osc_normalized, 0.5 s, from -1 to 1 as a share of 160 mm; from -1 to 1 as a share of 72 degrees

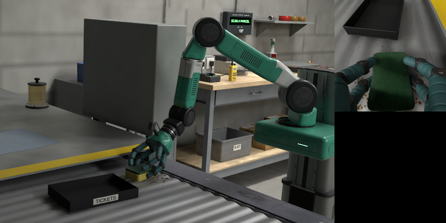R 569 -243 30, 78 6 -62, 8 -100 0, 45, tips 18 -31 147, 18 30 147, -18 31 147, -18 -31 147. Camera 1582 950 552, -67 -71 -20, -73 68 5

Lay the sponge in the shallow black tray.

[0.074, 0.359, 0.002, 0.001, 0.000, -0.158, 0.27, 0.000, 0.000, 0.000, 0.000, 0.000, 0.000, 0.000, 0.000, 0.000, 0.000, 0.000, 0.000]
